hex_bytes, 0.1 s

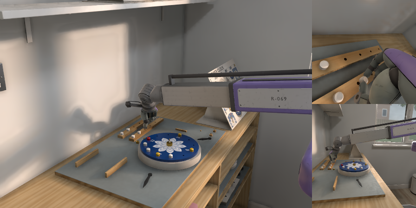R -44 610 1362, 0 100 0, -1 0 100, 0, tips 17 35 104, 18 61 104, 7 35 81, -9 30 74, -18 32 66. Base. Camera 650, 0 34 94, 100 -1 0

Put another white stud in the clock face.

7EE7D878080980A81FFFF800800800800800800800800800800800800800800800800800800
